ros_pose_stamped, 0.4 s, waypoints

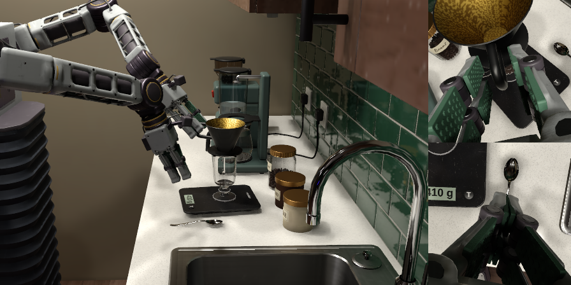R 638 -258 141, 37 4 -93, -12 -99 -8, 0. L 684 -97 222, 66 -27 -70, -39 -92 -1, 30. Camera 673 -1446 620, 4 95 -31, 100 -4 1
right_pose: {position: {x: 0.6383, y: -0.2578, z: 0.1413}, orientation: {x: -0.979, y: 0.066, z: -0.189, w: 0.031}}
right_gripper: {position: 0.0000}
left_pose: {position: {x: 0.6838, y: -0.0974, z: 0.2222}, orientation: {x: 0.903, y: -0.184, z: 0.380, w: 0.075}}
left_gripper: {position: 0.0304}

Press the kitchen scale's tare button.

right_pose: {position: {x: 0.6500, y: -0.2215, z: 0.1181}, orientation: {x: -0.973, y: -0.030, z: -0.225, w: 0.037}}
left_pose: {position: {x: 0.6579, y: -0.0791, z: 0.2466}, orientation: {x: 0.903, y: -0.184, z: 0.380, w: 0.075}}
